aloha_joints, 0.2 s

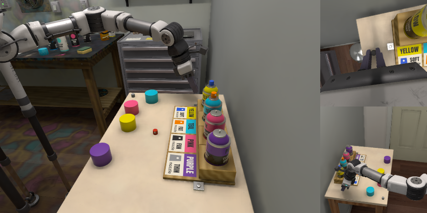R joints -36 97 99 78 95 64 -36, 927 -41 900, 38 -6 -92, -15 -99 0, 14. Torso joints 627. Camera 766 -722 1248, 3 85 -52, 100 -6 -6
[-0.630, 1.690, 1.720, 1.368, 1.652, 1.117, -0.632, 0.13, 0.627]

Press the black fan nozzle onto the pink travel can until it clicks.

[-0.602, 1.750, 1.672, 1.352, 1.600, 1.180, -0.627, 0.00, 0.627]
